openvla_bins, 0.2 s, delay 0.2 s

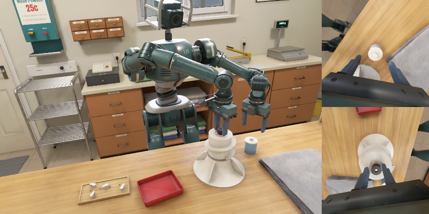R 242 91 843, 6 90 43, -44 -36 82, 36. L 430 89 972, 7 90 43, 65 28 -71, 80. Base. Camera 1508, -7 -90 -43

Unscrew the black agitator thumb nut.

128 128 127 128 137 132 0 128 128 128 128 128 128 186 128 128 128
